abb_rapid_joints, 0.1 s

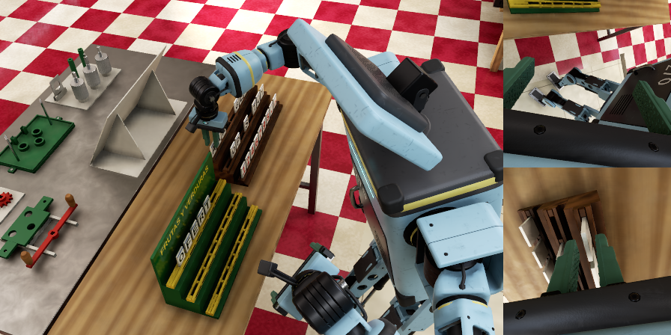R joints 89 72 -83 97 -96 83 -38, 443 -461 149, 0 -1 -100, 89 -46 0, 20. L joints 94 76 -51 129 -50 75 -170, 321 211 413, 3 -70 -71, -74 -49 46, 110. Torso joints 488. Base. Camera 448 701 1253, -7 -68 -73, -99 16 -4
T_ROB_R: MoveAbsJ [88.9,72.2,-82.8,96.9,-96.0,83.2,-38.0], vmax, fine, tool0;
T_ROB_R: g_MoveTo 19.9;
T_ROB_L: MoveAbsJ [94.4,75.8,-51.2,128.7,-50.3,75.4,-169.6], vmax, fine, tool0;
T_ROB_L: g_MoveTo 110.0;
Set_torso [487.8];
Set_base [0.0,0.0,0.0];

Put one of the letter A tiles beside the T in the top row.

T_ROB_R: MoveAbsJ [88.2,72.0,-83.1,96.6,-96.4,82.3,-38.1], vmax, fine, tool0;
Set_base [-0.1,-0.1,0.0];
